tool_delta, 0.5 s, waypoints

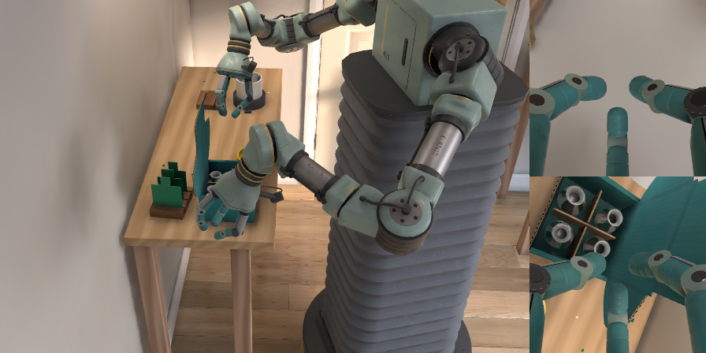R -95 796 1370, -18 83 -53, -98 -15 10, 22, tips 0 -20 146, 16 10 146, -16 9 146. L -104 827 953, -48 88 2, 62 36 -70, 22, tips 0 19 147, 16 -10 146, -16 -10 146. Base. Camera 1042, 0 59 81, 100 0 0

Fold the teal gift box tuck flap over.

R498567456515551508501t500501499i500500500m500500500 L539419513520534552501t500501500i501500500m499500500 B500500500
